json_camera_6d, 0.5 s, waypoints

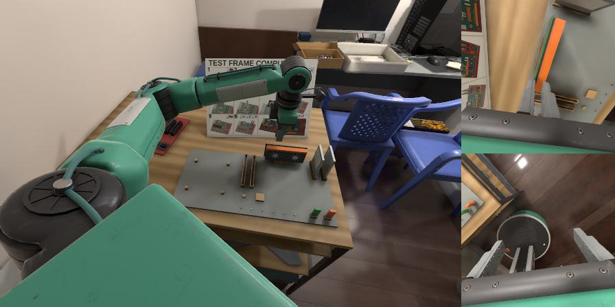R 430 149 257, 0 68 73, 77 47 -44, 110. L 159 -58 658, -1 68 74, -6 73 -68, 11. Base. Head 40 47. Camera 574, 0 -68 -73
{"right": {"position": [0.430, 0.149, 0.257], "rotation": [0.642, -0.563, 0.521, 0.767, 0.470, -0.437], "gripper": 0.110}, "left": {"position": [0.159, -0.058, 0.658], "rotation": [0.998, 0.047, -0.035, -0.058, 0.734, -0.677], "gripper": 0.011}, "base": [0.000, 0.000, 0.000], "head": [0.697, 0.822]}

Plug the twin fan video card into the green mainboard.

{"right": {"position": [0.430, 0.149, 0.257], "rotation": [0.642, -0.563, 0.520, 0.767, 0.470, -0.437], "gripper": 0.110}, "left": {"position": [0.191, -0.048, 0.652], "rotation": [0.990, 0.106, -0.096, -0.144, 0.728, -0.670], "gripper": 0.011}, "base": [0.000, 0.000, 0.000], "head": [0.697, 0.822]}
